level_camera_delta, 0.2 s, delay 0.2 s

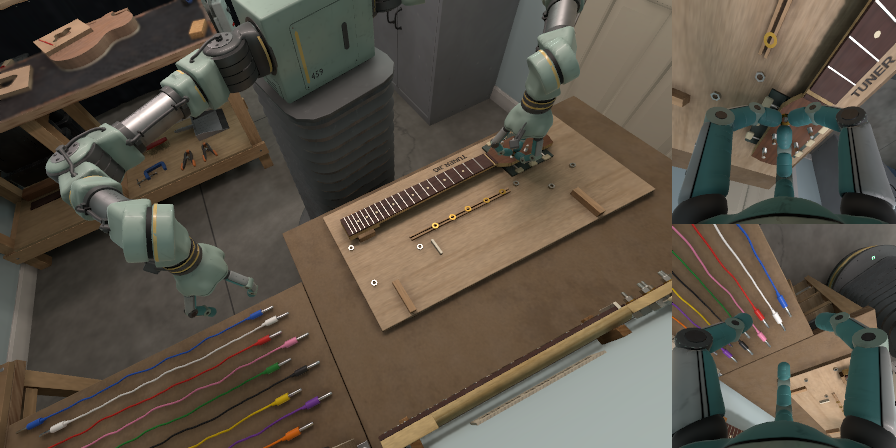R -315 575 221, 0 100 0, 58 0 82, 80, tips 0 -48 147, 42 24 147, -42 24 147. L 346 658 568, 0 100 0, -99 0 11, 10, tips 0 14 132, 11 -6 132, -11 -6 132. Base. Camera 739, -14 84 52, 99 16 0

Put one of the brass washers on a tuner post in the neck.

R500500500500500500499t500500500i500500500m500500500 L580500554500500500490t500499499i498502498m502502498 B500500500
